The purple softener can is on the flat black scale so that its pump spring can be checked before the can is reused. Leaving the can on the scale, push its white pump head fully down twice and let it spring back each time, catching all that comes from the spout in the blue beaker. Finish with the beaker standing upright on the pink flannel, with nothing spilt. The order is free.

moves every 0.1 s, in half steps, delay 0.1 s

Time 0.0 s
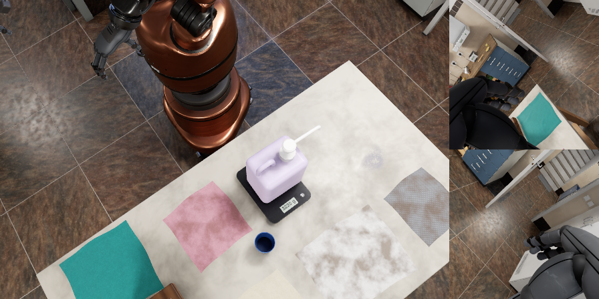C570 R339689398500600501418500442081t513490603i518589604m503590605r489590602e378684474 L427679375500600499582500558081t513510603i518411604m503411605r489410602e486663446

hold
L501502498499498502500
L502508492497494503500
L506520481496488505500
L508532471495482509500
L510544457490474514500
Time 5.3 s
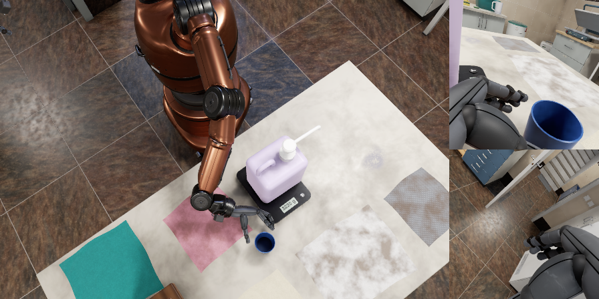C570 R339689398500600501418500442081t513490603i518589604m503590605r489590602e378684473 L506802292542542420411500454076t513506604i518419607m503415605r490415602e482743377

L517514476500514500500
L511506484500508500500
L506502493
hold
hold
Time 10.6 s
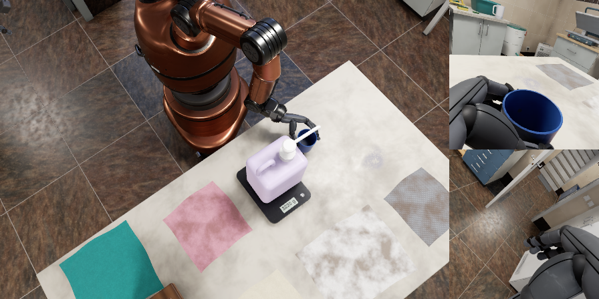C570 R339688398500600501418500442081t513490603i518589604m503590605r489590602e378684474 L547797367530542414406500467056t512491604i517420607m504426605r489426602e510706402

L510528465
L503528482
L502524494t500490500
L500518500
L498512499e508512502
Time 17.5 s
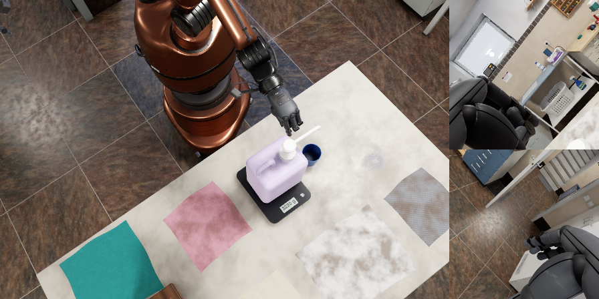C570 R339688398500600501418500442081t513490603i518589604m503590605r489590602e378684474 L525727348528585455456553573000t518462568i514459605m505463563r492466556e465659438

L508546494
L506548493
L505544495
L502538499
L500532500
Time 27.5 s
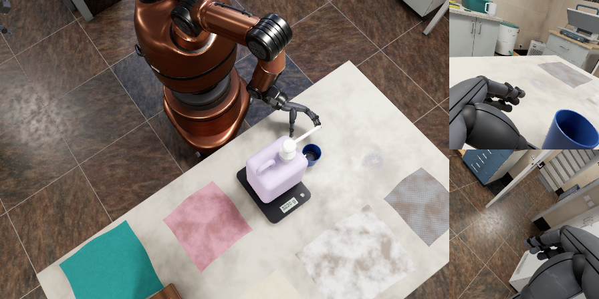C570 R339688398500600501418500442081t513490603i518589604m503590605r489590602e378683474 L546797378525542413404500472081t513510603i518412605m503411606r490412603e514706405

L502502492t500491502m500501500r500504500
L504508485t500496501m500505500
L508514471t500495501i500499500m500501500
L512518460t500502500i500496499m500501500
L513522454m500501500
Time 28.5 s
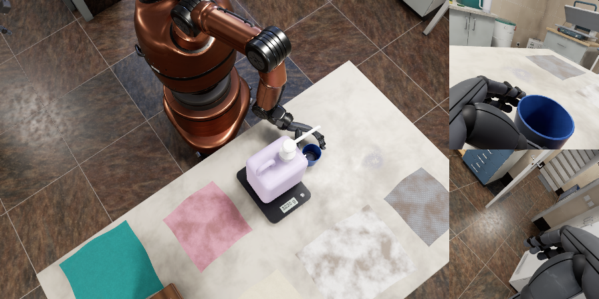C570 R339688398500600501418500442081t513490603i518589604m503590605r489590602e378684474 L550805362525542413404500472079t513506605i518415605m503415605r490415602e513713401

L500502492
L501498498
hold
hold
hold
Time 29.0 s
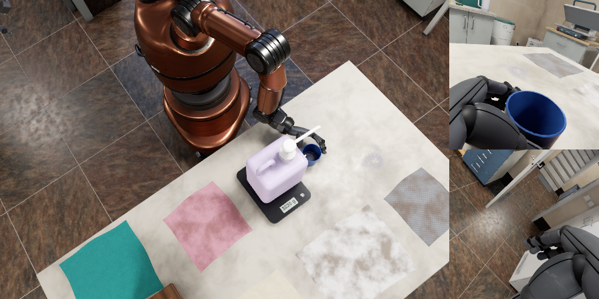C570 R339688398500600501418500442081t513490603i518589604m503590605r489590602e378684474 L551806359525542413404500472078t513506605i518415605m503415605r490415602e513715400

Lt500499500i500502500m500503500r500502500
Lt500496500i500505500m500505500r500505500
Lt500496500m500505500r500505500
Lt500496500i500504500m500505500r500505500
Lt500496500i500504500m500505500r500505500
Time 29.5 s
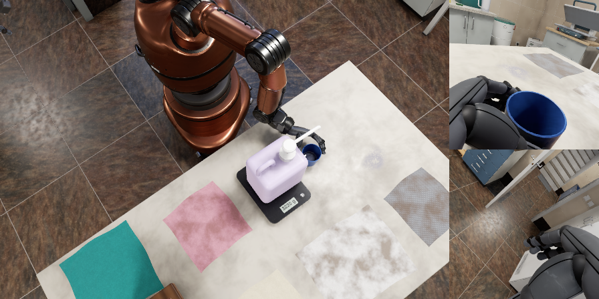C570 R339688398500600501418500442081t513490603i518589604m503590605r489590602e378684474 L551805359525542413404500472071t513503605i518420605m503419605r490419602e513714400

Lt500496500i500504500m500505500r500505500
Lt500496500i500504500m500505500r500505500
Lt500497500i500504500m500505500r500505500
Lt500497500i500504500m500505500r500505500
Lt500497500i500504500m500502500r500505500
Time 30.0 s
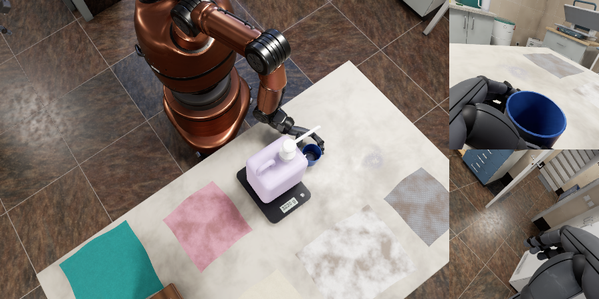C570 R339688398500600501418500442081t513490603i518589604m503590605r489590602e378684474 L551805359525542413404500472059t513497605i517425605m503426605r490426602e513714400

Lt500501500i500504500m500499500r500505500
Li500505500m500499500r500505500
Lt500498500i500501500m500501500r499500500
Lt500491500i500501500m500503500r499500500
Lt500486500i500502500m500504500
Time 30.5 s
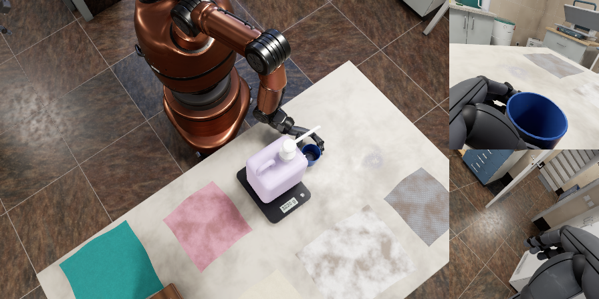C570 R339688398500600501418500442081t513490603i518589604m503590605r489590602e378684474 L551805359525542413404500472058t513499605i517430605m503427605r490431602e513714400

Lt500487500i500505500r501501500
Lt500488500i500507500m500505500r501502500
L499494502m500505499
L498488506
L496476515500496500500
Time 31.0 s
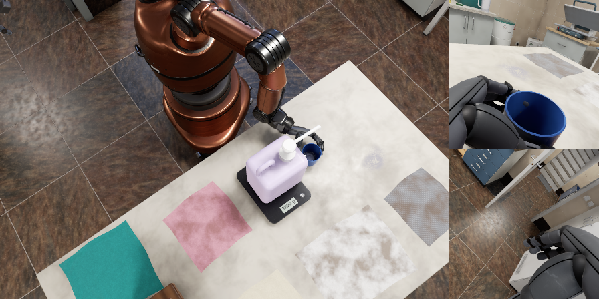C570 R339688398500600501418500442081t513490603i518589604m503590605r489590602e378684474 L551805359525542413404500472054t513495605i518429606m503428606r490430602e513714400

L488464526500490500500
L479464538500482500500
L471472550500472500500
L468480555500466500500
L466488553500466500500
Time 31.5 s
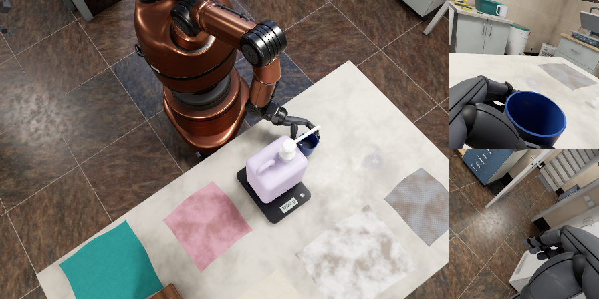C570 R339688398500600501418500442081t513490603i518589604m503590605r489590602e378684474 L547797368537543418409500459054t513496605i518430606m503429605r490430602e509706401

L457490550500466500500
L444490542500468500500e485502487
L428492525500478500500
L415496505500488500500
L407500484498502499500
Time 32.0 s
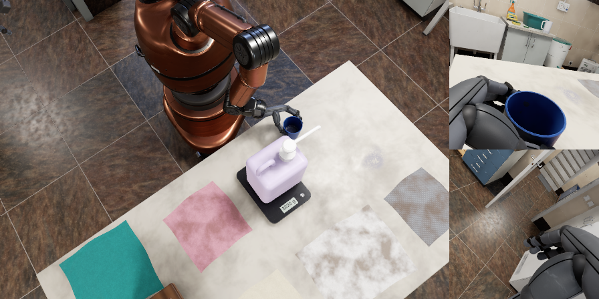C570 R339688398500600501418500442081t513490603i518589604m503590605r489590602e379684473 L534794381559543431424501435054t513496605i518430606m503429605r490430602e504705397

L403502468500512500500
L405502460500518500500e464522467
L406502457500520500500e465524469
L411504454499522502500
L412504452499522502500e440512468
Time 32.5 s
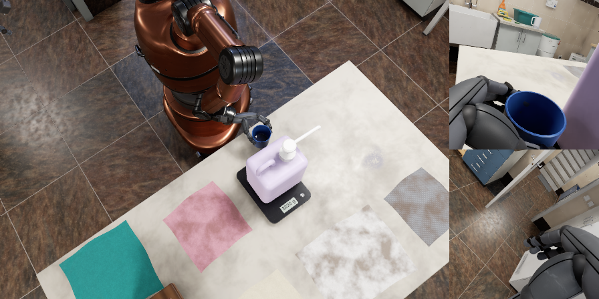C570 R339689398500600501418500442081t513490603i518589604m503590605r489590602e379684473 L507794372551542425417501444054t513496605i518430606m503429605r490430602e494711387

L414502444500522500500e434506471
L418502437500524500500
L427502429500524500500
L435500421500524500500
L445498416500522500500
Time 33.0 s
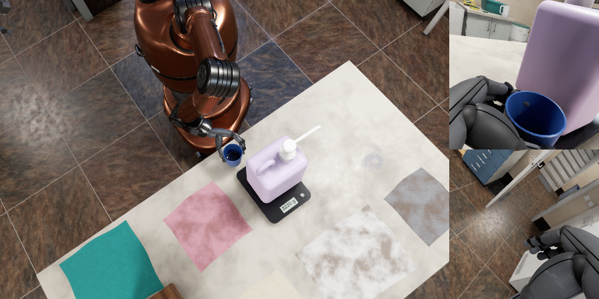C570 R338689398500600501418500442081t513490603i518589604m503590605r489590602e378684474 L484796355534542416407500463054t513496605i518430606m503429605r490430602e479713381

L453498410500522500500t499488500e485504496
L462496406500522500500
L467496403498522501500
L468496401498522501500
L469498406500522500500
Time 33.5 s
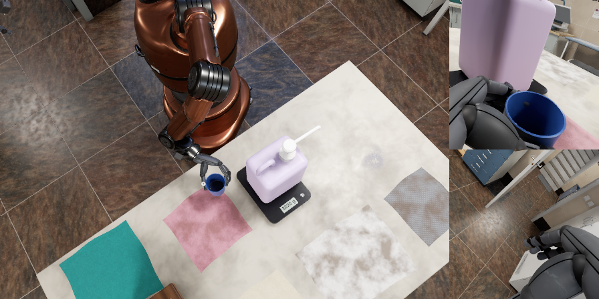C570 R339688398500600501418500442081t513490603i518589604m503590605r489590602e378684474 L471795329516542411402500482054t513496605i518430606m503429605r490430602e473714379

L473502413500520500500
L476506423500516500500
L485516442500510500500
L493528459500506500500
L498530477e500538492
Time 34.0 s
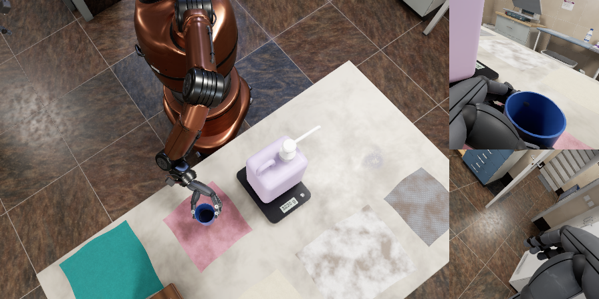C570 R339688398500600501418500442081t513490603i518589604m503590605r489590602e378684474 L463797306502542409400500498054t513496605i518430606m503429605r490430602e470720377

L499528487
L502522494
L501516498
L500510500
hold
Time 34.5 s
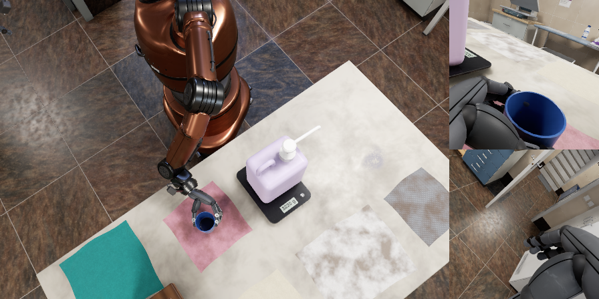C570 R339688398500600501418500442081t513490603i518589604m503590605r489590602e378684474 L463804302501542409400500499054t513496605i518430606m503429605r490430602e469727375

hold
hold
hold
hold
hold
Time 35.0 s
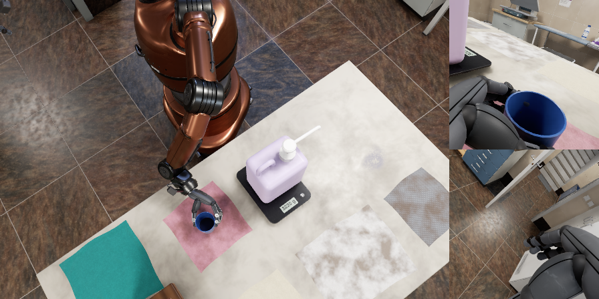C570 R339688398500600501418500442081t513490603i518589604m503590605r489590602e378684474 L463805302501542409400500499054t513496605i518430606m504429605r490430602e469728375

hold
hold
hold
hold
hold
